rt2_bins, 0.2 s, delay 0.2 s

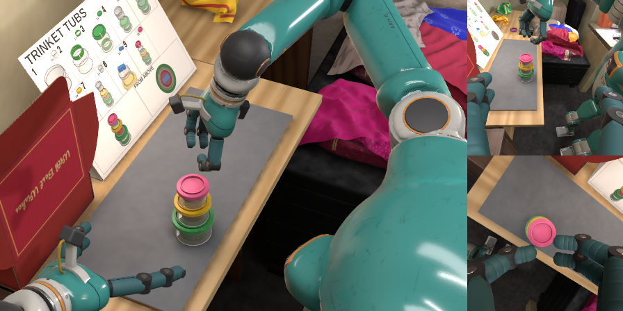R 405 -215 221, 33 2 -94, 52 -84 16, 18, tips 0 -18 129, 12 17 131, -12 17 131. L 394 78 305, -18 -89 -43, -98 16 7, 126, tips 0 75 145, 12 -74 147, -12 -74 147. Base. Camera 80 581 1048, 22 -68 -70, -95 -32 1

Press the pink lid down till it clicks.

0 128 128 128 128 128 128 141 128 119 134 128 137 135 128 138 135 128 128 128 128 128 128 0 128 128 128 128 128 128 128 128 128 128 128 128
